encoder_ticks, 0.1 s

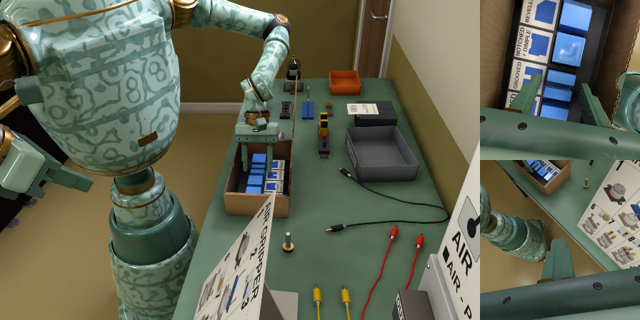R joints 66 60 -36 96 -110 122 -94, 452 -286 333, 0 62 -79, 100 1 0, 0. L joints 56 58 -84 124 -146 69 -5, 369 182 41, 20 -30 -93, -83 -56 0, 54. Torso joints 392. Base. Camera 906 -416 642, -58 57 -58, 74 67 -7
2803,2728,1635,3142,793,3435,975,0,2684,2712,1089,3457,386,2829,1986,54,392,0,0,2048

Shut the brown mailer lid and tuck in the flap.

2803,2728,1634,3141,793,3435,975,0,2740,2732,1115,3511,434,2888,1961,54,392,0,0,2048
